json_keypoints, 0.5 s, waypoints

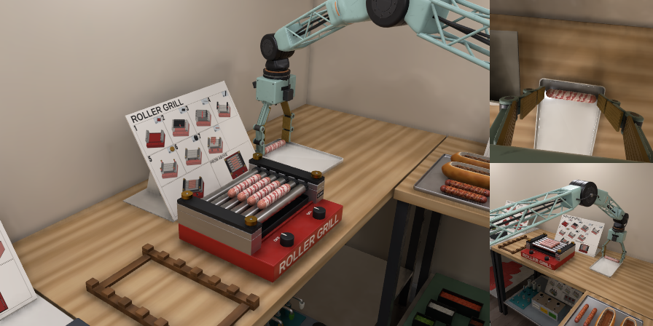R 1054 -295 29, 0 0 -100, -6 -100 0, 136. Base. Camera 195 1043 688, 54 -73 -42, -80 -60 1
{"arm": {"points": [1053.9, -294.7, 148.6, 1058.3, -216.8, 28.6, 1049.6, -372.6, 28.6]}, "base": [0.0, 0.0, 0.000]}

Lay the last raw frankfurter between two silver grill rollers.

{"arm": {"points": [1053.7, -294.7, 148.6, 1057.9, -224.8, 28.6, 1050.0, -364.6, 28.6]}}
